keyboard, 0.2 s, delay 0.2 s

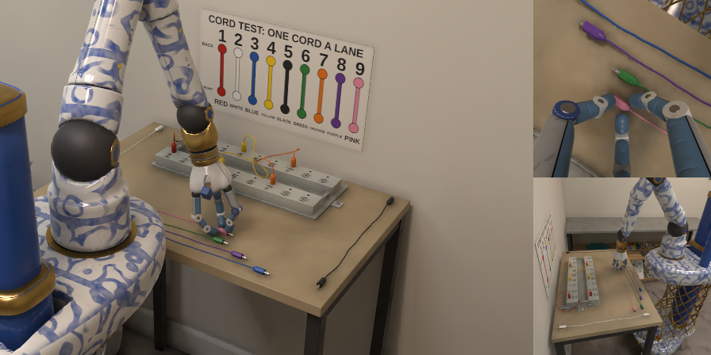R -54 922 1420, 23 96 -13, -84 27 47, 21, tips 0 -18 146, 16 9 146, -16 9 146. Base. Camera 940, 2 49 87, 100 -5 0

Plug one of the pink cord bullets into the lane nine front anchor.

> d2 f2 s2 k4 l7 x5 thumb 0 -2 0 index -4 -2 0 middle 2 -1 0
